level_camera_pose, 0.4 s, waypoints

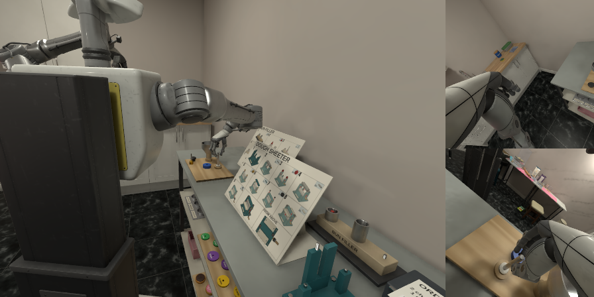R -10 387 1161, 0 100 0, -90 0 -43, 21, tips 16 33 133, 25 71 135, 7 70 135, -11 44 69. L -542 -31 1129, 0 100 0, -7 0 -100, 104, tips 9 10 133, 25 -112 135, 7 -113 135, -11 -113 131. Base. Camera 491, 1 29 96, 100 -4 0
R497597540500600500410500457021t500500500i500500500m500500500r500500500 L364492532500600500493500400104t500500500i500500500m500500500r500500500 B500500500

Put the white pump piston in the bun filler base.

R498598540501600500410501456022t499499500i501499500m500499501r500499502
